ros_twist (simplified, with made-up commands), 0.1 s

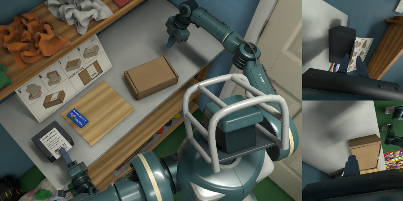R 631 -133 145, -2 34 -94, -100 -9 -1, 0. L 353 444 78, 98 20 0, 0 0 100, 22. Base. Camera -180 341 1360, 42 -21 -88, -39 -92 3

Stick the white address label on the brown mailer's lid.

right_twist: {linear: {x: 0.000, y: 0.000, z: 0.000}, angular: {x: 0.00, y: 0.00, z: 0.00}}
right_gripper: {position: 0.000}
left_twist: {linear: {x: 0.004, y: 0.001, z: 0.000}, angular: {x: 0.00, y: 0.00, z: 0.00}}
left_gripper: {position: 0.000}
cmd_vel: {linear: {x: 0.000, y: 0.000}, angular: {z: 0.00}}
